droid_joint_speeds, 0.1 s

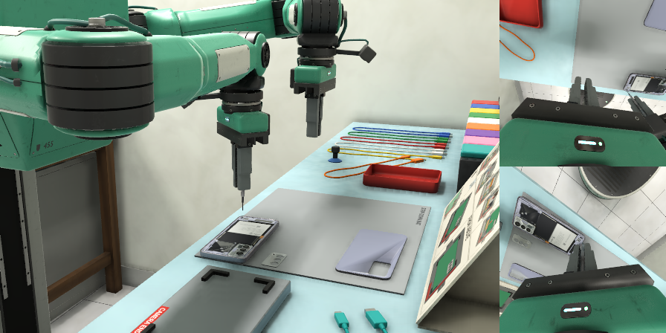R joints 89 17 -89 112 -91 91 49, 450 24 72, 0 0 -100, -72 69 0, 8. L joints 102 47 -95 114 99 -90 66, 521 199 132, -1 0 -100, -1 -100 0, 8. Torso joints 529. Base. Camera 808 -786 337, -38 89 -26, 92 39 0

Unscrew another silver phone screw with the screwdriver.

[0.07, 0.00, -0.13, 0.03, 0.00, -0.12, 2.24, 1.00, -0.03, 0.01, -0.02, 0.04, -0.04, 0.03, 0.02, 0.92, 0.026, 0.000, 0.000, 0.00]
